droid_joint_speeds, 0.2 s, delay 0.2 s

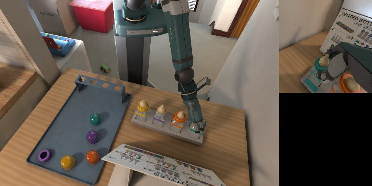R joints -16 51 95 -9 37, 694 210 126, 10 41 -91, 97 -23 1, 48, tips 14 16 124, 21 79 125, 4 79 125. Torso joints 708. Base. Camera 1001 -118 812, -59 10 -80, 14 99 2

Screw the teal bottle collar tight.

[0.00, 0.02, 0.05, -0.14, 0.15, 0.41, -0.001, -0.021, 0.001, 0.002, 0.018, 0.001, 0.000, 0.018, -0.001, 0.000, 0.000, 0.000, 0.00]
